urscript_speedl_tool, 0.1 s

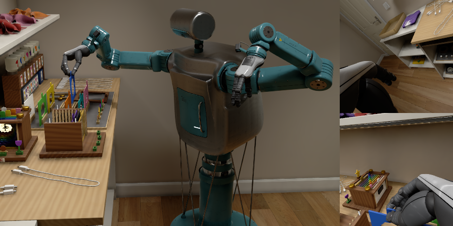R -402 396 1833, 3 72 -69, -100 0 -4, 0, tips 15 40 124, 24 53 125, 7 54 125. L 238 392 1434, 0 100 0, 52 0 85, 96, tips 15 12 123, 21 -106 124, 4 -106 125. Base. Camera 638, 0 30 96, 100 -1 0

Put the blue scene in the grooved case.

speedl(in_tool([0.214, -0.029, 0.119, 0.00, 0.00, 0.00]), a=5) # right
rq_move(255) # right
set_thumb([0.000, 0.000, 0.000]) # right
set_index([0.000, 0.000, 0.000]) # right
set_middle([0.000, 0.000, 0.000]) # right
speedl(in_tool([0.000, 0.000, 0.000, 0.00, 0.00, 0.00]), a=5) # left
rq_move(0) # left
set_thumb([0.000, 0.000, 0.000]) # left
set_index([0.000, 0.000, 0.000]) # left
set_middle([0.000, 0.000, 0.000]) # left
set_base([0.000, 0.000, 0.00])
